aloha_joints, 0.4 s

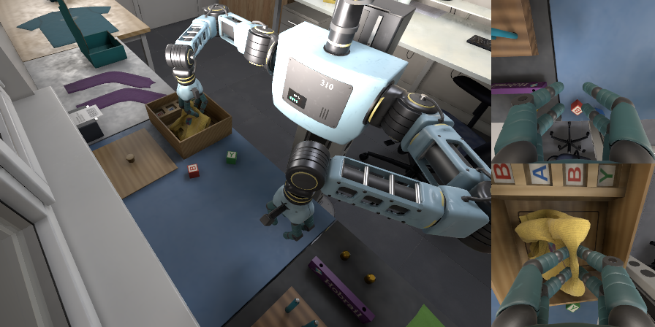R joints 103 109 -103 140 -89 98 38, 260 -368 99, -11 2 -99, -99 11 11, 1, tips 18 -9 130, 19 9 132, -19 10 132, -19 -7 130. L joints 98 51 -89 117 -83 94 -32, 411 162 156, 0 0 -100, -15 -99 0, 26, tips 19 21 131, 19 -21 131, -19 -21 131, -19 21 131. Torso joints 599. Base. Camera 690 259 716, -48 -41 -78, -69 73 4
[1.706, 0.888, -1.558, 2.050, -1.445, 1.632, -0.558, 0.23, 0.019, 0.021, 0.131, 0.019, -0.021, 0.131, -0.019, -0.021, 0.131, -0.019, 0.021, 0.131, 1.798, 1.907, -1.803, 2.446, -1.561, 1.703, 0.663, 0.01, 0.018, -0.009, 0.130, 0.019, 0.009, 0.132, -0.019, 0.010, 0.132, -0.019, -0.007, 0.130, 0.599, 0.000, 0.000, 0.000]

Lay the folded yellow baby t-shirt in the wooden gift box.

[1.707, 0.887, -1.557, 2.050, -1.444, 1.633, -0.558, 0.23, 0.019, 0.020, 0.131, 0.019, -0.021, 0.132, -0.019, -0.021, 0.132, -0.019, 0.021, 0.131, 1.796, 1.884, -1.885, 2.418, -1.557, 1.723, 0.665, 0.00, 0.018, 0.013, 0.118, 0.019, -0.026, 0.108, -0.019, -0.024, 0.109, -0.019, 0.025, 0.109, 0.599, 0.000, 0.000, 0.000]
